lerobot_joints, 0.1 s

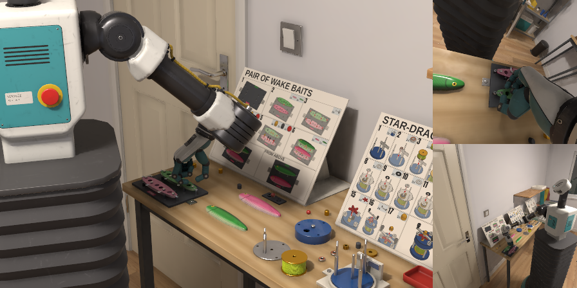R joints -8 48 100 81 -92 -82, 271 -375 29, -13 -7 -99, -4 100 -7, 8, tips 18 31 106, 18 63 108, 7 43 74, -10 41 65, -22 39 59. Torso joints 443. Base. Camera -1404 -89 837, 91 -19 -38, -22 -98 -2
{"j1.pos": -8.4, "j2.pos": 48.0, "j3.pos": 100.2, "j4.pos": 80.8, "j5.pos": -92.0, "j6.pos": -81.5, "grip.pos": 8, "thumb_x.pos": 17.9, "thumb_y.pos": 30.7, "thumb_z.pos": 106.2, "index_x.pos": 17.8, "index_y.pos": 63.2, "index_z.pos": 107.9, "middle_x.pos": 6.6, "middle_y.pos": 43.2, "middle_z.pos": 73.8, "ring_x.pos": -9.6, "ring_y.pos": 40.8, "ring_z.pos": 64.9, "little_x.pos": -21.6, "little_y.pos": 38.9, "little_z.pos": 59.5, "t1.pos": 442.6, "forward.pos": 0.0, "left.pos": 0.0, "turn_left.pos": 0.0}

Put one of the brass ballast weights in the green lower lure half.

{"j1.pos": -9.2, "j2.pos": 51.1, "j3.pos": 99.2, "j4.pos": 84.3, "j5.pos": -86.2, "j6.pos": -77.5, "grip.pos": 8, "thumb_x.pos": 17.9, "thumb_y.pos": 30.6, "thumb_z.pos": 106.1, "index_x.pos": 17.8, "index_y.pos": 63.1, "index_z.pos": 107.8, "middle_x.pos": 6.6, "middle_y.pos": 43.3, "middle_z.pos": 74.0, "ring_x.pos": -9.6, "ring_y.pos": 40.8, "ring_z.pos": 65.8, "little_x.pos": -21.4, "little_y.pos": 38.9, "little_z.pos": 59.6, "t1.pos": 442.6, "forward.pos": 0.1, "left.pos": -0.1, "turn_left.pos": 0.0}
